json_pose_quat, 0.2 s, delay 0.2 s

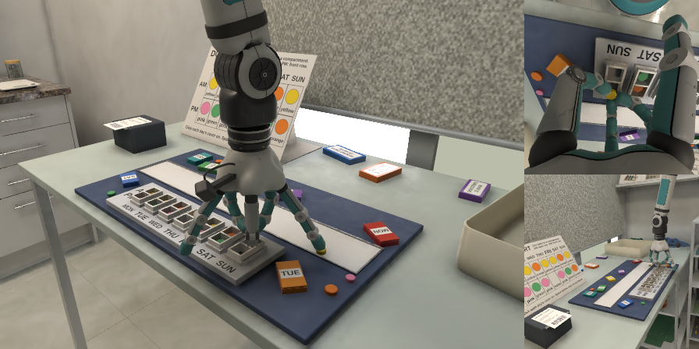R 480 -70 55, 0 -1 -100, 63 78 0, 13, tips 0 -14 132, 97 -32 141, 8 11 132, -9 12 132, -99 -32 141. Base. Camera 151 -469 383, 61 69 -40, 75 -66 -1
{"arm": {"position": [0.480, -0.070, 0.055], "rotation": [0.001, 0.332, 0.943, -0.003], "gripper": 0.013, "thumb": [0.000, -0.014, 0.132], "index": [0.097, -0.032, 0.141], "middle": [0.008, 0.011, 0.132], "ring": [-0.009, 0.012, 0.132], "little": [-0.099, -0.032, 0.141]}, "base": [0.000, 0.000, 0.000]}

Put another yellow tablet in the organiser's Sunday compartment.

{"arm": {"position": [0.480, -0.068, 0.045], "rotation": [0.001, 0.332, 0.943, 0.000], "gripper": 0.010, "thumb": [0.000, -0.013, 0.131], "middle": [0.007, 0.010, 0.131], "ring": [-0.007, 0.011, 0.131], "little": [-0.099, -0.032, 0.140]}}
